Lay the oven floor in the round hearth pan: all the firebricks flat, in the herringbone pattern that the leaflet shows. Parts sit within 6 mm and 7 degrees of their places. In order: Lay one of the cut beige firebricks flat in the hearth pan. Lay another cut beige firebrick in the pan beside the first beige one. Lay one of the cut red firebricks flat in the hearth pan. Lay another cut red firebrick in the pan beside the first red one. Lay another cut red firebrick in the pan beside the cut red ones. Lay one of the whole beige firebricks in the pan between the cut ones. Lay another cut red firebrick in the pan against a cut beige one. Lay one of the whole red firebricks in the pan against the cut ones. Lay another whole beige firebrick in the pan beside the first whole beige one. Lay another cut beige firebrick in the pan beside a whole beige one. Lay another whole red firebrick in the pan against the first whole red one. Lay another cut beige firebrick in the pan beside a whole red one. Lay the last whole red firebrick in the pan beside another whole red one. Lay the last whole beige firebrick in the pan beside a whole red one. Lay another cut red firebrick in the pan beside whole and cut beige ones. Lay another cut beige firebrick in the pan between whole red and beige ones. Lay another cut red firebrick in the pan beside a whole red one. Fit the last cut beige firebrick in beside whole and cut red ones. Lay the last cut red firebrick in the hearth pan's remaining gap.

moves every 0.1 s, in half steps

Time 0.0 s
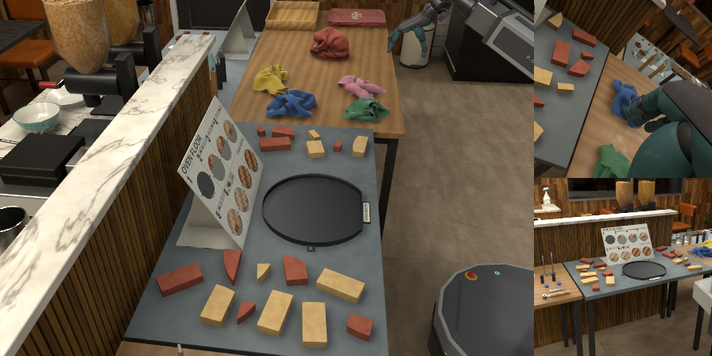C536 R614652636501600500406500535093t515490622i521603619m504605623r487605619l472601598e656610612

R498500500
hold
Ri501500500r500493502l500498501
Ri502500500m501500500r500464501l501481507
Rm502500500r501442485l504457503
Rm502500500r503439464l509440482
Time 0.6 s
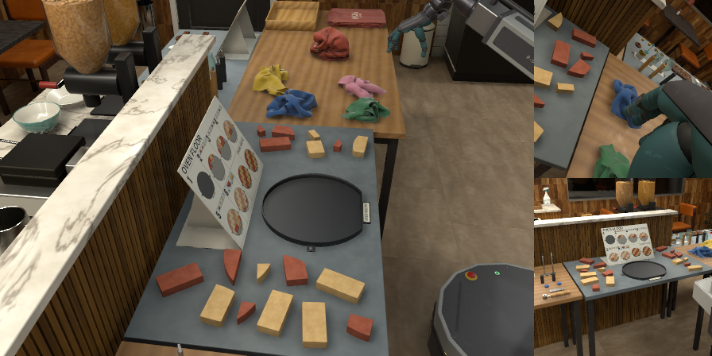C536 R614652636500600500406500535093t515490622i523603619m504605623r487583623l472590603e656610612

Ri501500500r504462462l509452467
Rr503484472
Rr501496488l503493484
Rr500499495
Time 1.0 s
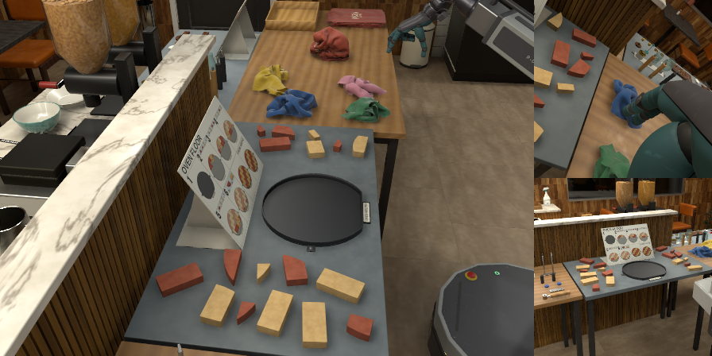C536 R614652636500600500406500535093t515490622i524603619m506605623r491532582l481534574e656610612

R491508487t500504500i500497501m500496500r500500497l501499498
R478518467t500507500i500494502m500493500
R463530442t500510500i500491503m500490500
R452540423t500511500i500492502m500489500
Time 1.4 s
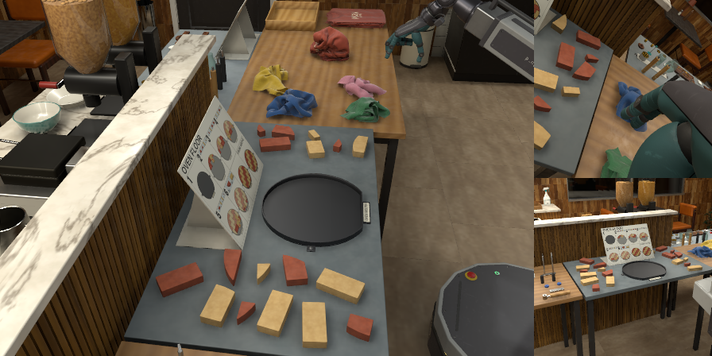C536 R610655629501600500406500535086t515497622i524598621m506598623r491532579l481532571e653613606

R447544411t500505500i500497501m500495500
R443546407498498502500t500504500i500496501m500496500
R439548407t500501500i500496501m500499500l501500500
R435546410t500509500i500492501m500495500r500499498l501500498
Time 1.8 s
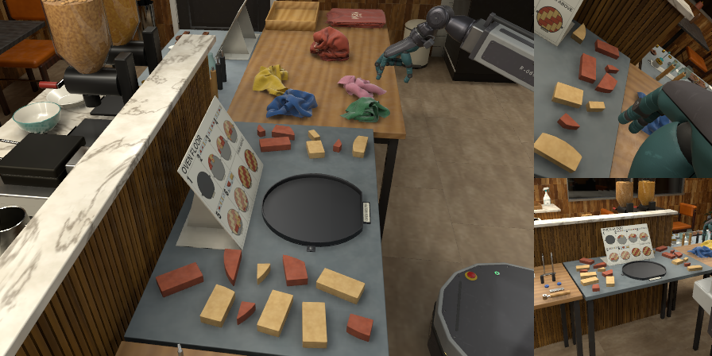C536 R598665609500600500406500534073t515503622i524591622m506592623r491532578l482532571e645622589

R433546410500498500500t500499500i500499500m500499500r500499499l501500500
R433548410t500504500i500498500m500497500
R437548406t500497500i500503500m500501500
R445546405
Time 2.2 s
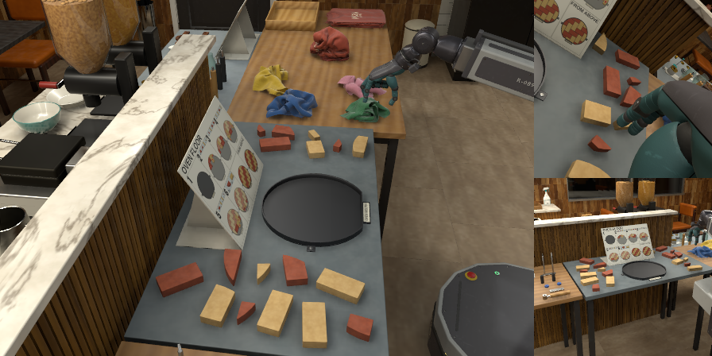C536 R586674592501600501406500534067t515507622i524588623m506589623r491531578l482532570e634630574

R451546403
R453546403498498502500
R453548401
R451548405
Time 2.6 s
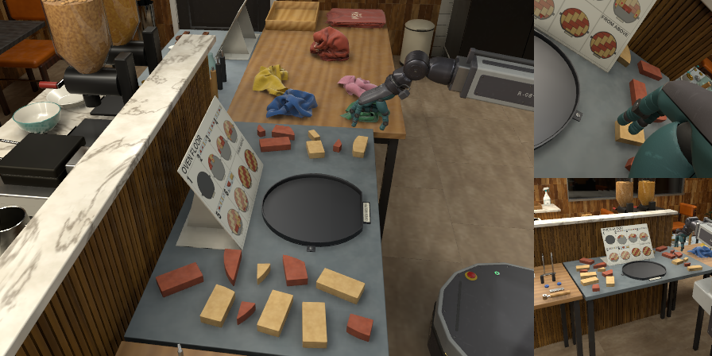C536 R574685568500600500406500533071t515505622i524590623m506590623r491531578l482532570e626638557

R447546405
R445546407498498500500
R443548407
R443546409
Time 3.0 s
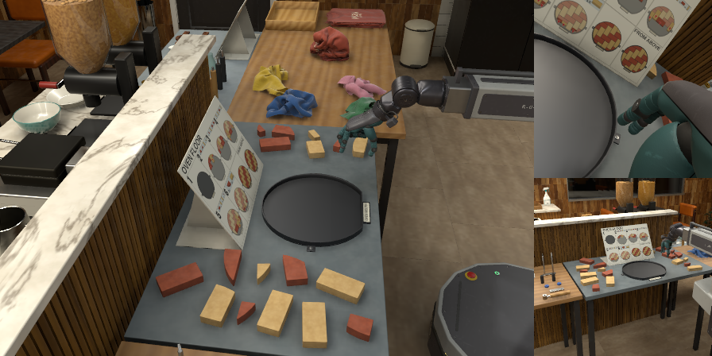C536 R563696547500600500405500532071t515505622i524590623m506590623r491531578l482532570e615646541

R445546409
R445546407500498500500
R443546407
R443548407
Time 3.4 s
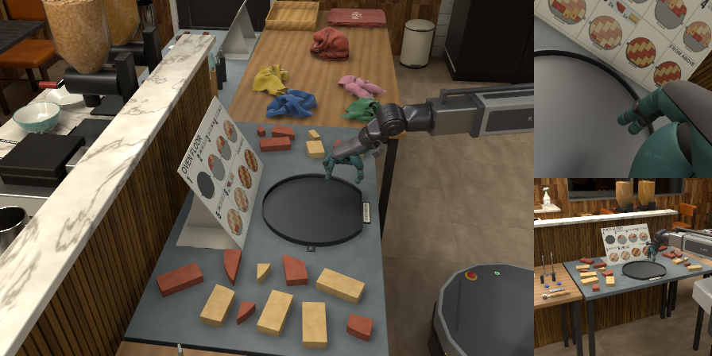C536 R552704529501600501405500532071t515505622i524590623m506590623r491531578l482532570e603654524

R445546409
R445546409498498502500
R445544411
R447544411
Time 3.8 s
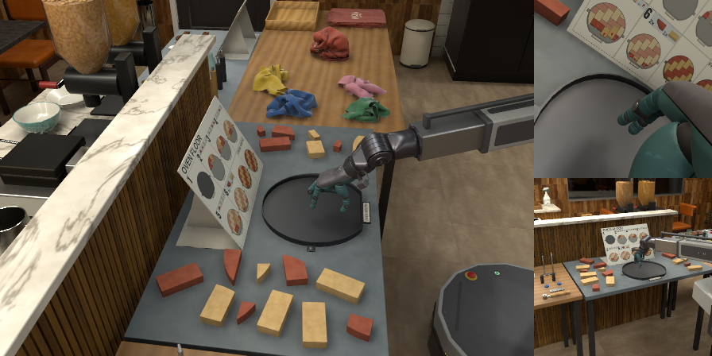C536 R539716506500600500405500531071t515505622i524590623m506590623r491531578l482532570e591663507

R454536423
R467528444
R480518467
hold
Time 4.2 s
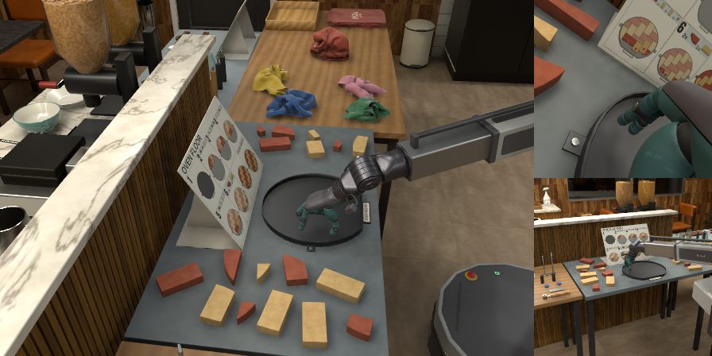C536 R531722493500600500405500531071t515505622i524590623m506590623r491531578l482532570e583669495

R498500500
hold
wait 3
R500498504
R500498506
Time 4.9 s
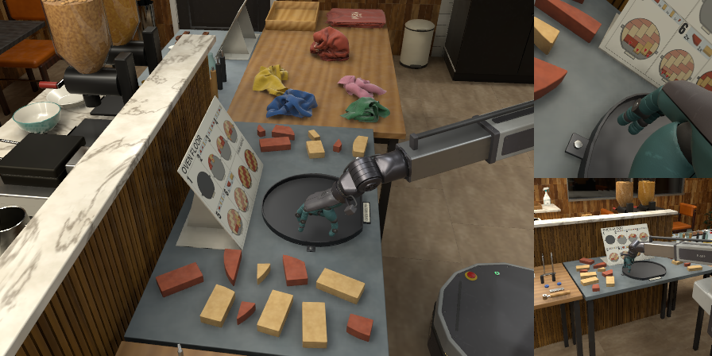C536 R531722493500600500405500531071t515505622i524590623m506590623r491531578l482532570e583669495

hold
hold
hold
B501503500
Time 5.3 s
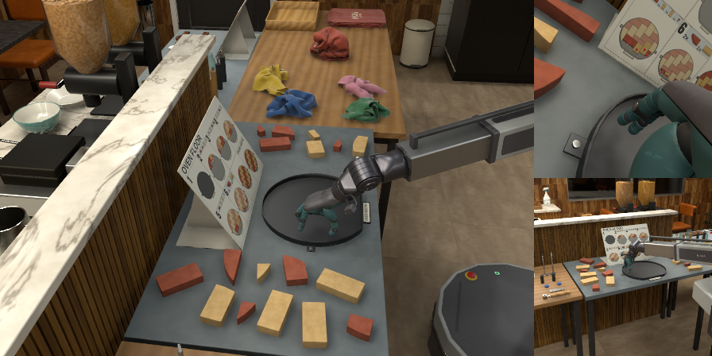C536 R531722493500600500405500531071t515505622i524590623m506590623r491531578l482532570e583669496

B505510500
B510519500
B516529500
B520538500
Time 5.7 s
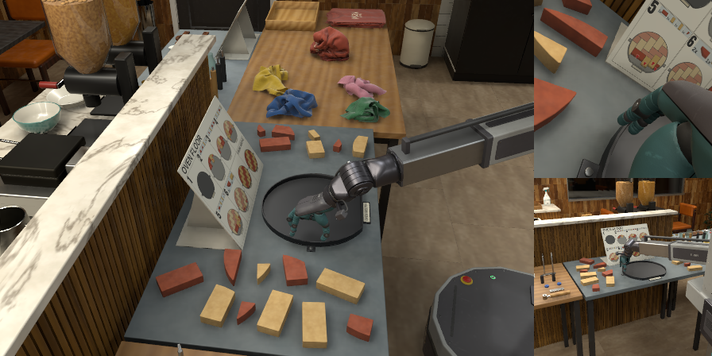C536 R525722488499600500405500531071t515505622i524590623m506590623r491531578l482532570e576669490

B524546500
B527552500
R498500500 B529556500
B530560500
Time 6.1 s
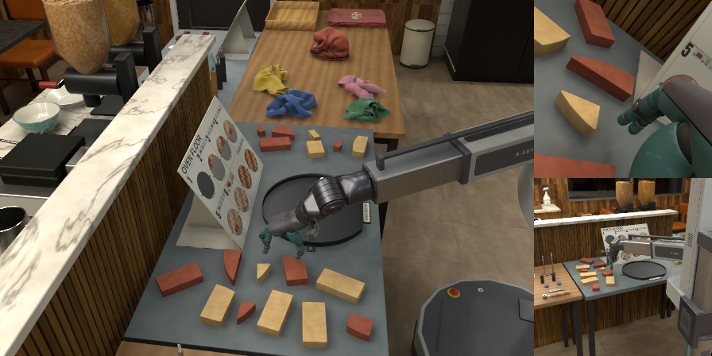C536 R504722469500600500405500531071t515505622i524590623m506590623r491531578l482532570e558669474

B531561500
B531560500
B530557500
B527552500
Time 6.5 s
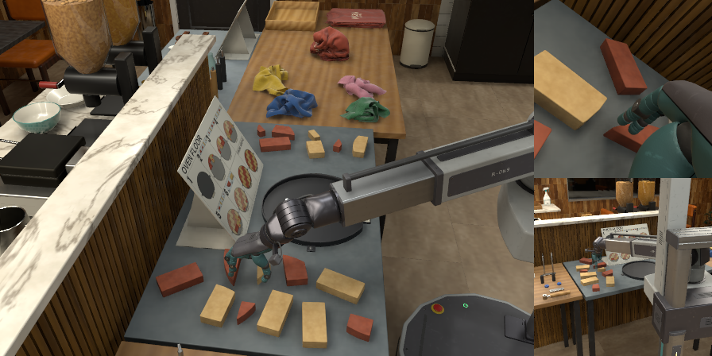C536 R483722450500600500405500531071t515505622i524590623m506590623r491531578l482532570e537669455

B524546500
B520539500
B516531500
B511521500
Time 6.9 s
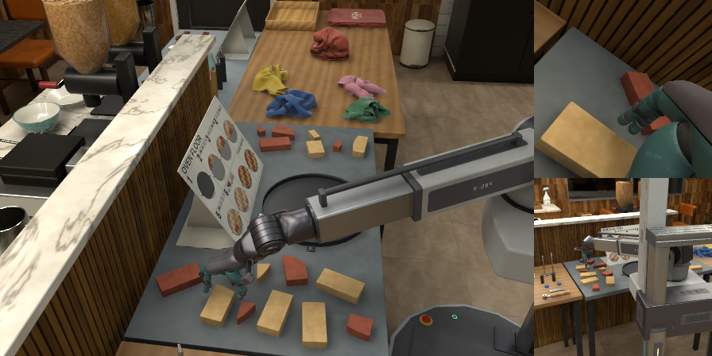C536 R470723438500600500405500531071t515505622i524590623m506590623r491531578l482532570e523669442

B506511500
hold
R502498502
hold
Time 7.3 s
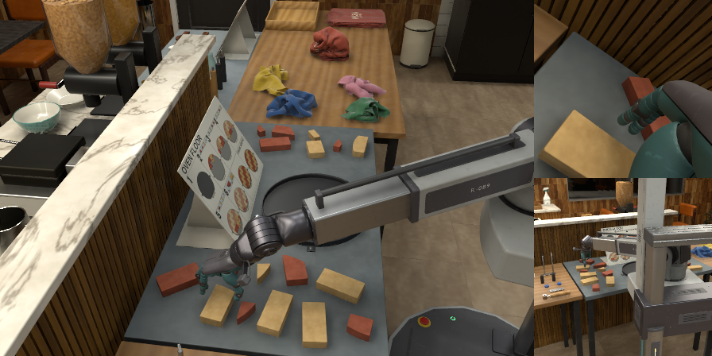C536 R469722437500600500405500531071t515505622i524590623m506590623r491531578l482532570e520669440

hold
hold
hold
R498502500
R492514494500498500500
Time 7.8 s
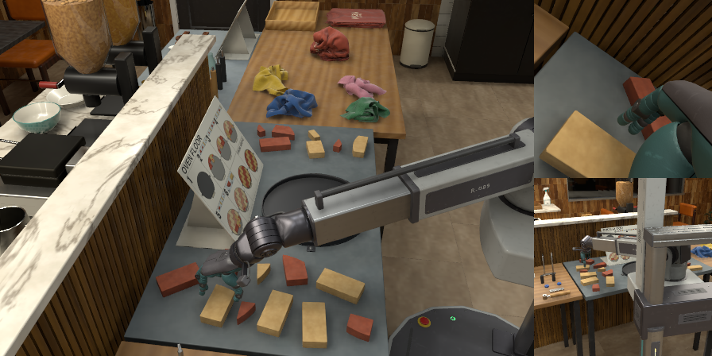C536 R468723437500600500405500531071t515505622i524590623m506590623r491531578l482532570e520669439

R487528487500496500500
R491538489
R496538496
R500522500
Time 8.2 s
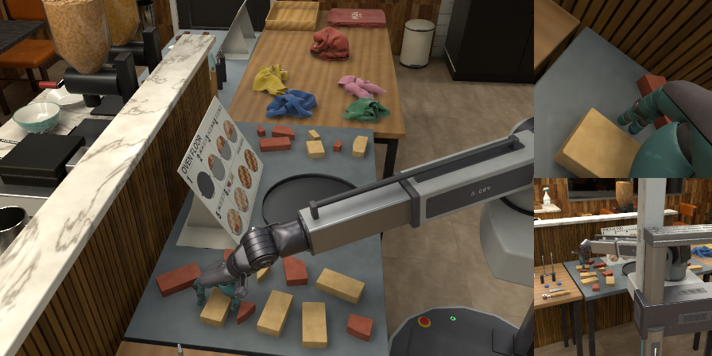C536 R467729435500600500404500529071t515505622i524590623m506590623r491531578l482532570e518675438

R500508502
hold
hold
hold
R500502502
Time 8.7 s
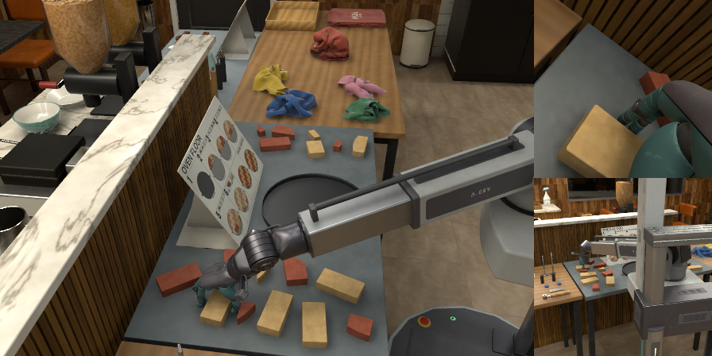C536 R467731435500600500404500529071t515505622i524590623m506590623r491531578l482532570e518676438

R500504502
R500506502
R500508502
R500500502
hold
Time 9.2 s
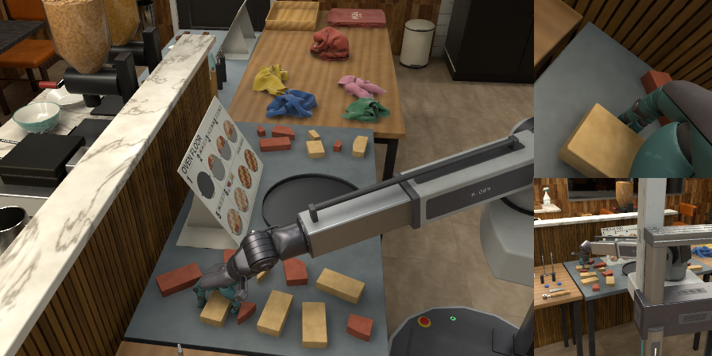C536 R467731435500600500404500529070t515505622i524590623m506590623r491531578l482532570e518676438

hold
hold
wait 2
R498496502t500502500i500499500m500499500
R498494500500500498500t500506500i500496500m500495500
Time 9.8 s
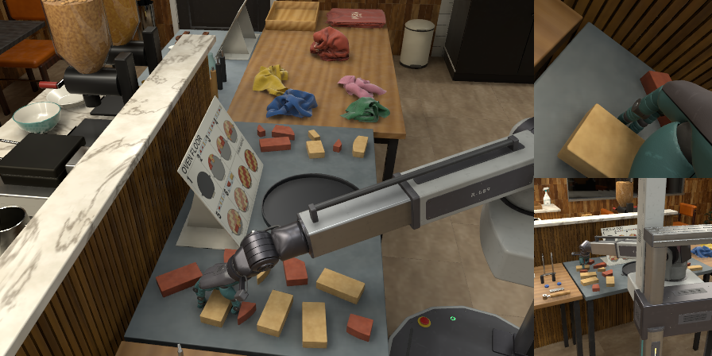C536 R467731435500600500404500529070t515505622i524590623m506590623r491531578l482532570e518676438

Rt500509500i500492500m500492500
R500498502t500511500i500490500m500490500
Ri500490500m500489500
Rt500495500m500495500
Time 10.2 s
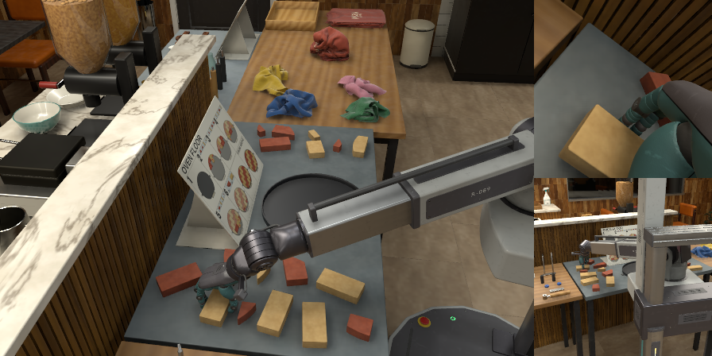C536 R467731434501600500404501529052t515513622i524580623m506580623r491531578l482532570e518676438

Rt500499499i500497500m500498499
R500490502t500511498i499495500m500495498r500499497l501500498e500492500
R500472502t501521496i499490499m500490497r500499496l502499496e500474500
R500456502t501522496i499488499m500489497r500499496e500458500
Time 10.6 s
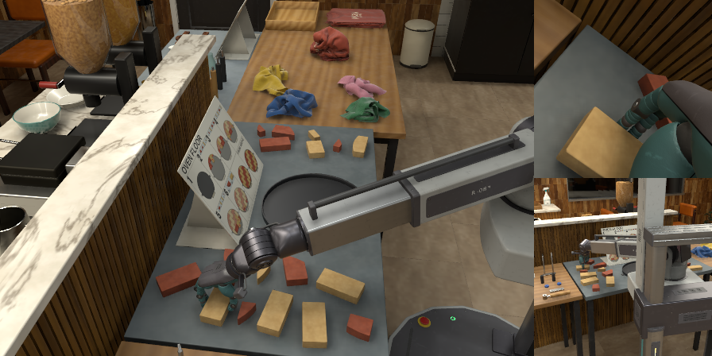C536 R467728435501600500404501529050t515513622i524578623m506579622r492531576l482532568e518673438

R500448502t501523496i499484498m500485497r500499496l502499496e502450498
R500448502t501523495i499483498m500484497r500499496l501499496e502450498
R500458502i499484498r500499496l501499496e500460498
R500474502i498486498m499486496r500499496l501500496e500476500
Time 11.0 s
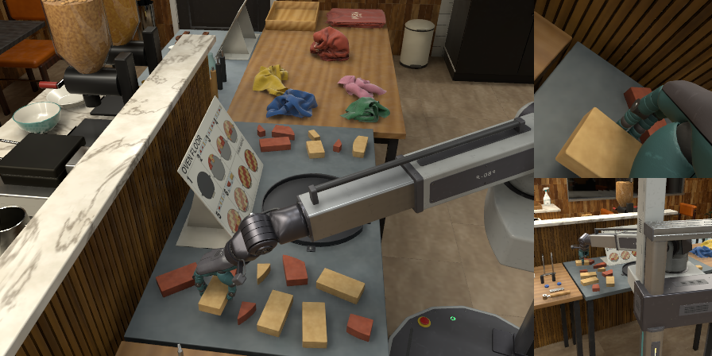C536 R467718435501600500404501529049t515513622i524577623m507577623r492529572l483530563e518663438

Rt502525494i498486498r500499496l501500497
Rr500499496l501500497
Rr500499496
hold
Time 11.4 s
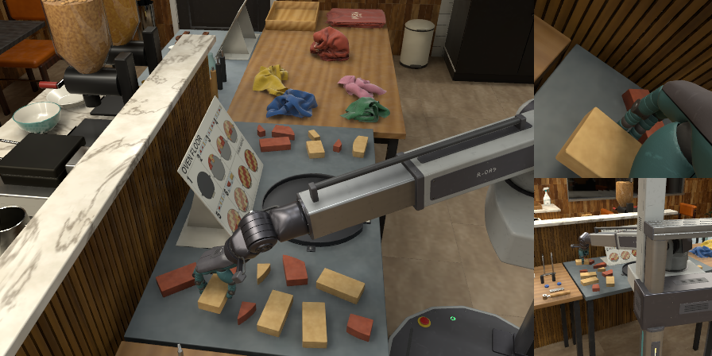C536 R467717435501600500404501529049t516513623i523577623m506577623r492528568l484530559e518662438

Rr500500497l500501499
R507498514
R520496539
R534496566500500502500t501525494r500500497l500501499
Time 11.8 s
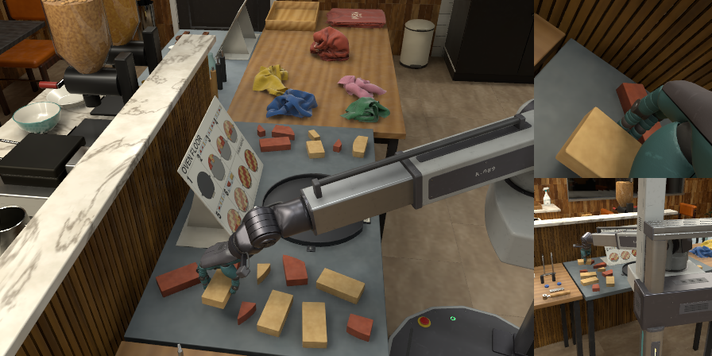C536 R468717438501600500404501529049t516513623i523577623m506577623r492528566l483531558e520662441

R549496591
R556496603500498500500
R556496609500494500500
R554496611500486500500
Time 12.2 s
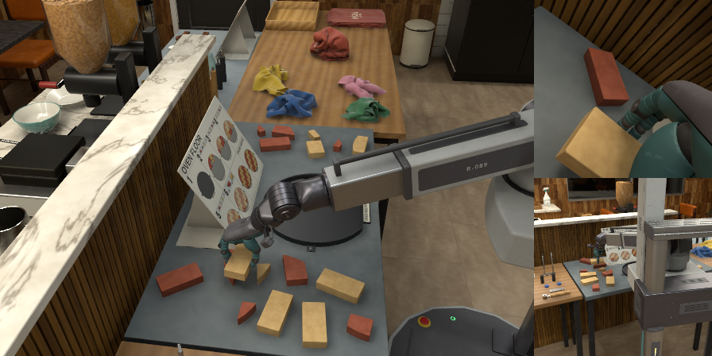C536 R480717459500600500404500527049t516513623i523577623m506577623r492528564l483531556e532662459

R552496613500474500500
R550496615500460500500
R546496617500444500500
R542498616500432498500t500525494m500487497r500501499
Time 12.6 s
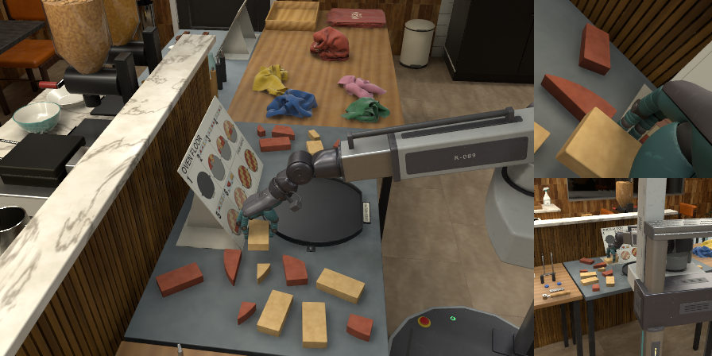C536 R492716486500600500400500492049t516513623i523577623m506577623r492528564l483531556e543661486

R536498616500424500500
R534498614500420500500
R536498614500420500500
R536498612500420500500
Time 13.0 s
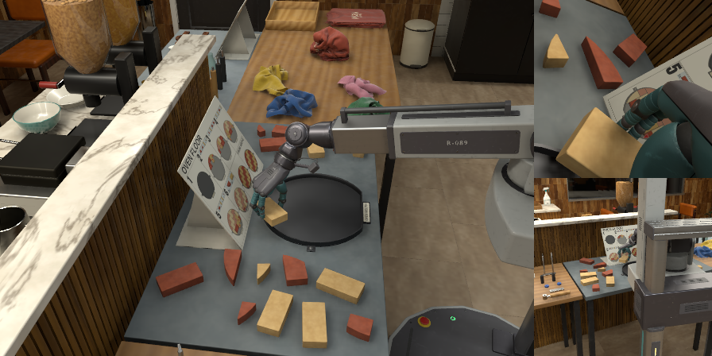C536 R498716507500600500417500444049t515513623i523577623m506577623r492529564l483531556e543661518

R536498612500420500500
R534502612500420498500
R534508608502424496500
R529516594502434496500
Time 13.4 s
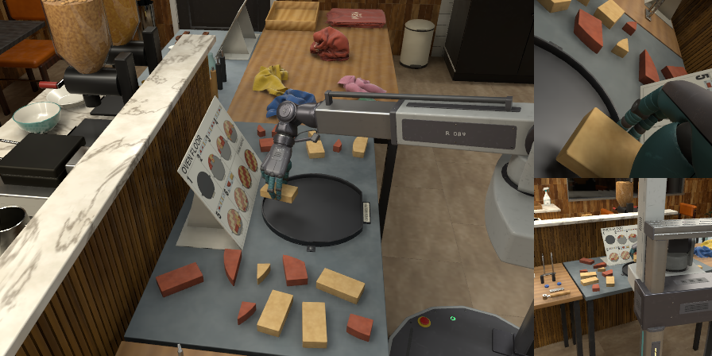C536 R507717533499600500466500406049t515513623i523577623m506577623r492529564l483531556e536662546

R522522571500448496500
R514520545500468496500
R505508520500486498500
R502500506502496498500
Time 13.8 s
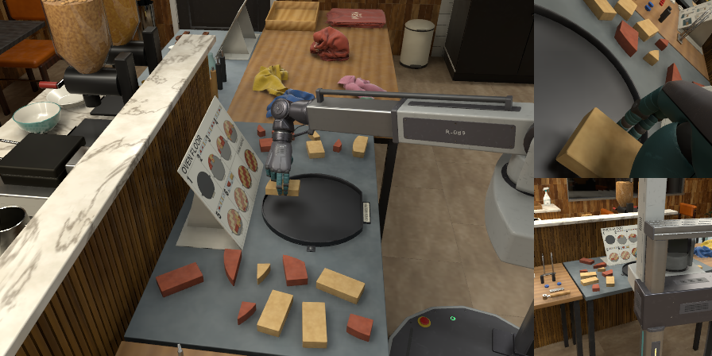C536 R509721541499600499486499401049t515513623i523577623m506577623r492529564l483531556e531666557

R500498500
hold
hold
hold
R500498498
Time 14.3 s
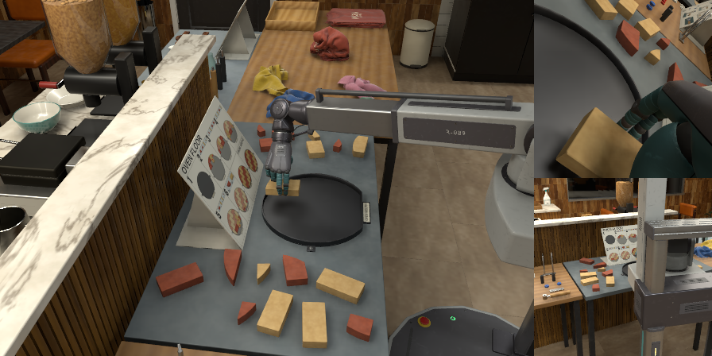C536 R509721541500600500486500401049t515513623i523577623m506577623r492529564l483531556e531666557

hold
hold
hold
R498498498
R494498494500498500500
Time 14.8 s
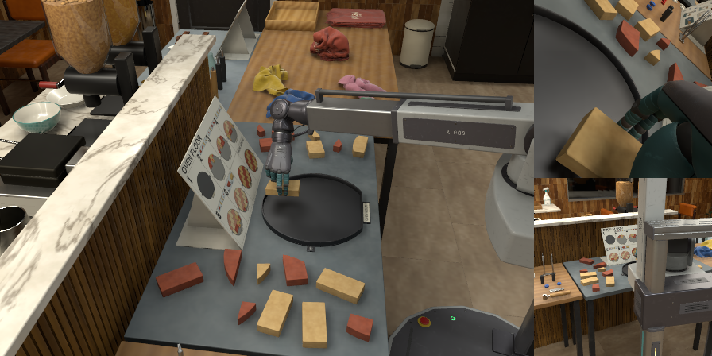C536 R509721540500600500486500401049t515513623i523577623m506577623r492529564l483531556e531666556

R494498492
R494500494500498500500
R496504496
R498508498
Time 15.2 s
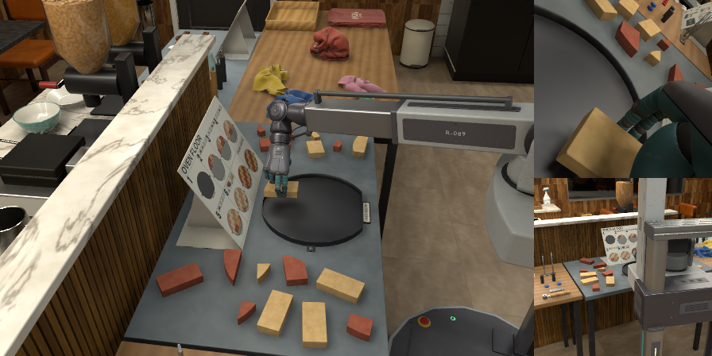C536 R508721539500600500487500401049t515513623i523577623m506577623r492529564l483531556e529666555

R500512500
R500516502
R500518502
R500518500t502525494i499486498
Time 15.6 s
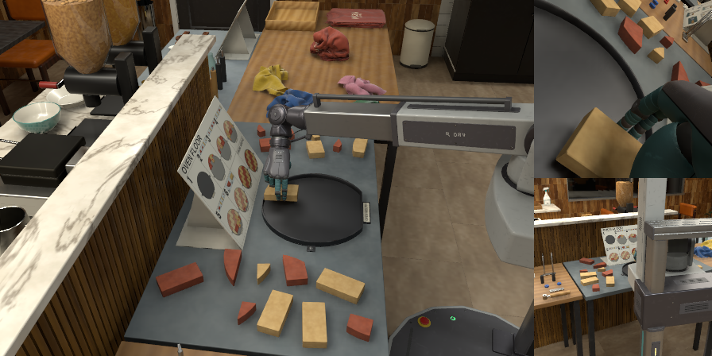C536 R508725539500600500487500401049t515513623i523577623m506577623r492529564l483531556e529669555

R500518500
R500516500
R500510502
R498504502
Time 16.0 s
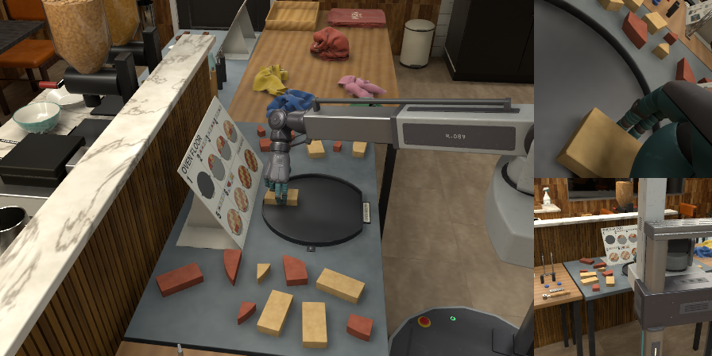C536 R508729539500600500487500401049t515513623i524577623m506577623r492529564l483531556e529672555

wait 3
R500500500t501513498i500493499m500493498
Rt501500500i500499500m500499500r500499500
Rt500499500i500501500m500501500r500500499
Rr500501500
Rt500499500i500501500m500501500r500501500
Rm500501500
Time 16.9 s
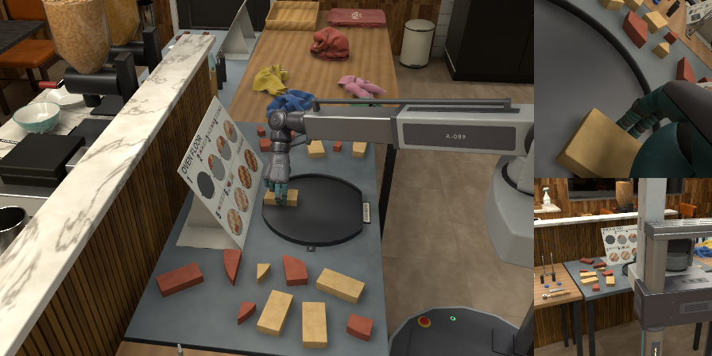C536 R508729539500600500487500401054t515510623i524579623m506579623r493529564l483531556e529673555

Rt500496499i500505500m500505500
Rt500497499m500505500r499501504l500500506
Rt500499499r499501506l500500509
Rt500502500l500500510
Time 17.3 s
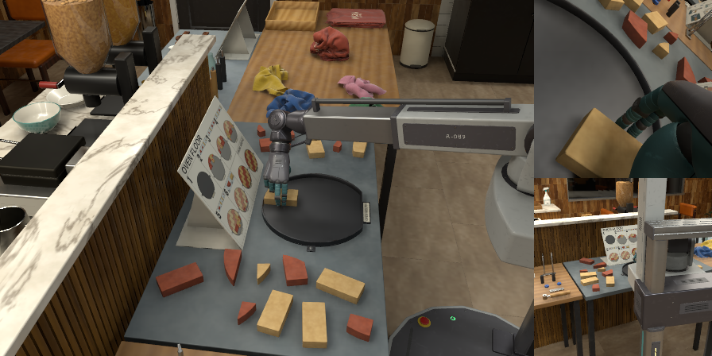C536 R508729539500600500487500401061t515508622i524583623m506584623r492530570l483531562e529673555

Rt500499500i500505500m500505500r500500503l500500504
Rt500498500i500505500r500501503l500500502
R500490502r500501503l500501502
R500476502r499501503
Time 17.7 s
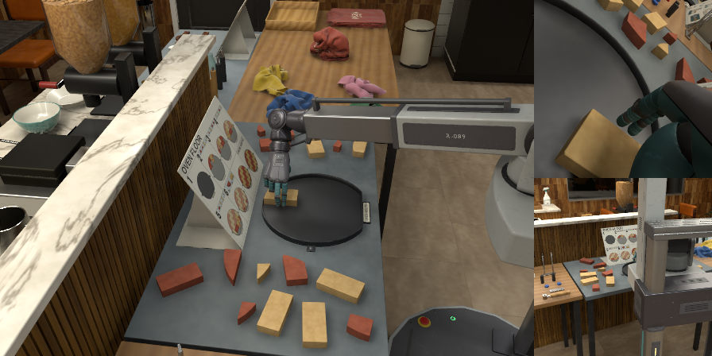C536 R508728539500600500487500401067t515507622i524588623m506588623r492531574l482531566e529672555

R498458494498498500500r499501503l500501502
R497440482498492500500l500501502
R490446455500482500500t500503500i500497500m500497500r500500502l500501504
R482472419500468500500t500506500i500493500m500493500
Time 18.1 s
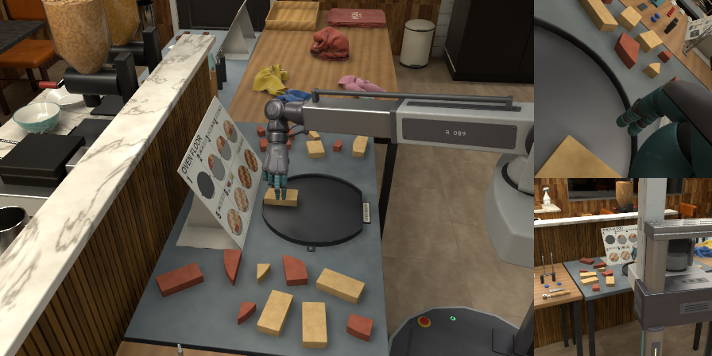C536 R507717532500600500497500400064t515508622i524587623m506587623r491532577l482532569e527663551

R478494395500458500500t500510500i500491500m500490500
R478500391500456500500t500510500i500490500m500489500
R478500391500456500500t500508500i500490500m500494499
R478500389498454500500t500505500i500495500m500494499
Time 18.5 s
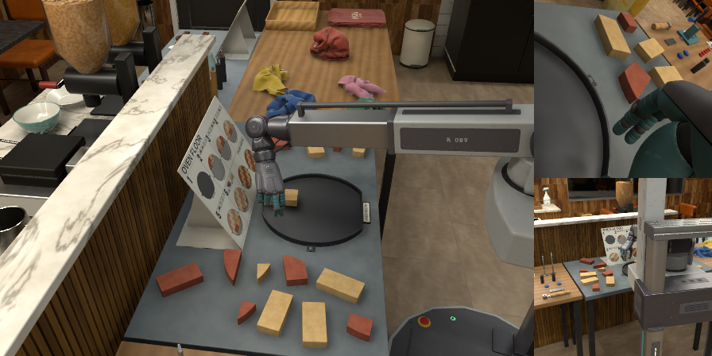C536 R503717511500600501525501403043t515518622i524576623m506576623r491532578l482532570e515662529

R476500389498454500500t500505500i500496500m500496500
R478500391500456500500t500496500i500497500m500498500
R478498391500458500500t500505498i499493499m500494499r500499497l501499498
R478498391498456500500t500498500i499500500m500499500r500499500l501500501
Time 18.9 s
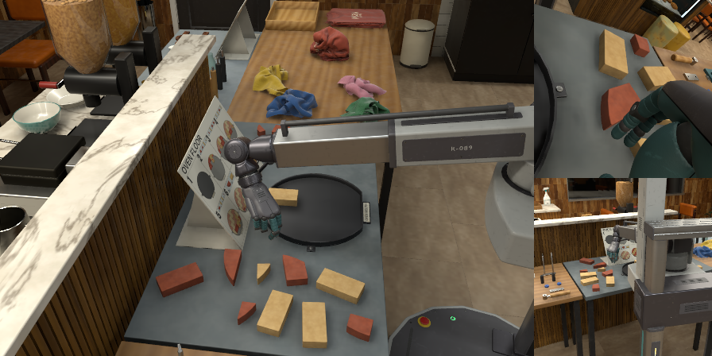C536 R497716484500600501559501419034t515521621i524569623m506571622r491531577l482532569e504662504

R478502395498456498500t500502500i500502500
R480510399498460498500t500503500i500501500m500499500l500501501
R483514413498466500500t501512497i500495499m500495498r500499497l501500498
R488516435498474500500t500501500i500501500m500501500r500501499l500500501
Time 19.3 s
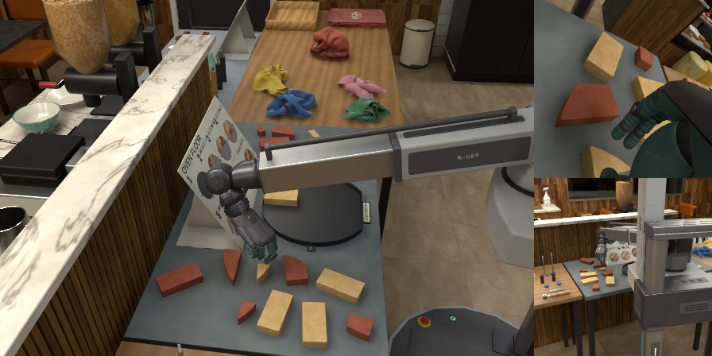C536 R493719463501600500580500439026t516527620i523568622m506568622r491530577l482532569e494664480

R492512462500484500500r500501500
R497506484t499495502
R498502498498498502500
R500500502
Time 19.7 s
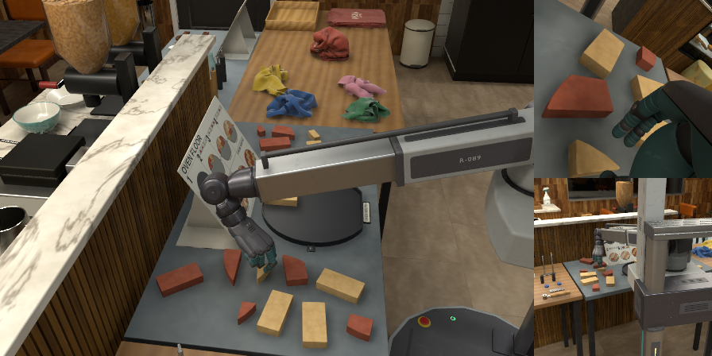C536 R493720459500600500583500444034t515523622i523572623m506572623r491532578l482532571e492665473

hold
R500508504500500500500
R500526506500498500500
R500536508500496500500
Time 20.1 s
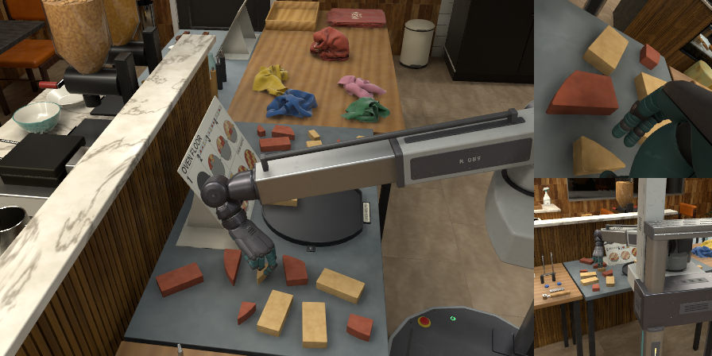C536 R493724460500600500583500445034t515523622i523572623m506572623r491532578l482532571e492668474

R500536506
R500528502t500505500i500497500m500497500
R500516500t500508500i500494500m500494500
R500508502t500511500i500491500m500491500
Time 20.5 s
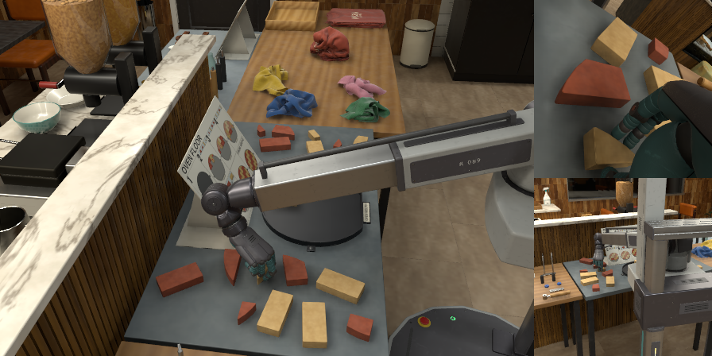C536 R492729460500600500584500445025t515528622i524568623m506568623r491532578l482532571e491673474

R500502502t500511500i500490499m500489500
Rt500501500i500495500m500495500
Rt501505497i500498499m500499499l501500500
Rt502515493i499494498m500497497r500499496l501500497
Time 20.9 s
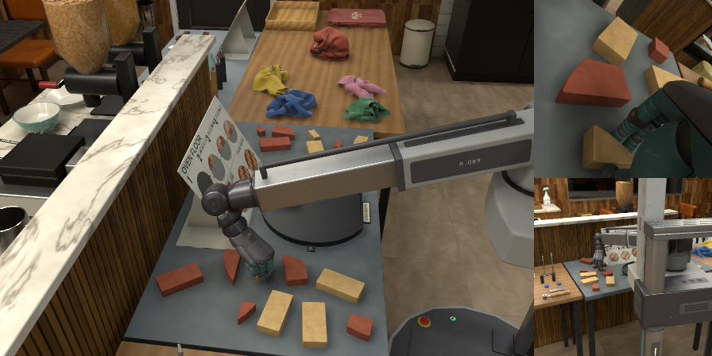C536 R493729460500600500584500445018t515531622i524565623m506563623r491532578l482532570e492673474

Rt503524490i498490497m499492496l502499496
Ri498487497m499490496r500499496
R500498504i498486497m499490496r500499496l502500496
Ri498486496r500499496l502499496
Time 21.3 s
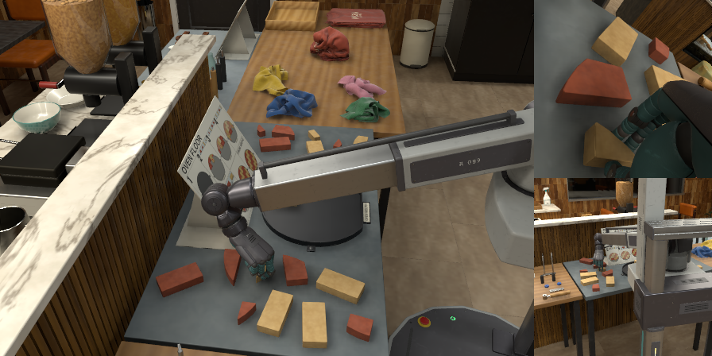C536 R492729460500600500584500445015t515533621i524565623m506563622r492530574l483531565e491673474

Rr500499496l501499496
Rt503521491r500499496l501499496
hold
Rr500499496l501500497
R502498502
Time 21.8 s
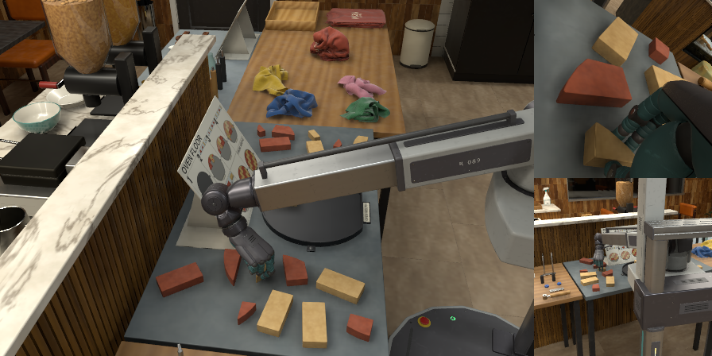C536 R492729460500600500584500445015t515533621i523565623m506562622r492529569l484530559e491673474

R502494502m500491496r500499496
R500480502r500500496l500501499
R500462504500502500500
R503446516500516500500
